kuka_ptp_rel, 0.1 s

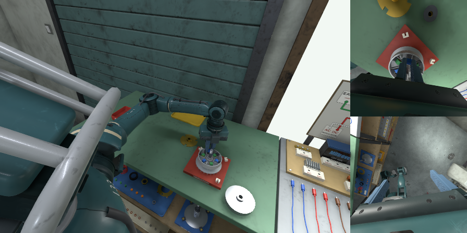R joints -15 133 38 94 -46 101 -151, 384 -317 322, 0 0 -100, 0 -100 0, 110. L joints 85 60 -75 97 89 -101 118, 469 327 89, 0 0 -100, 99 -16 0, 12. Torso joints 335. Base. Camera 202 -155 633, 17 80 -58, 98 -18 4

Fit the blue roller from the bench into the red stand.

L: PTP_REL {A1 -0.48, A2 -0.03, A3 -0.14, A4 0.04, A5 -0.31, A6 0.52, A7 0.02}
L: GRIP(0.2)
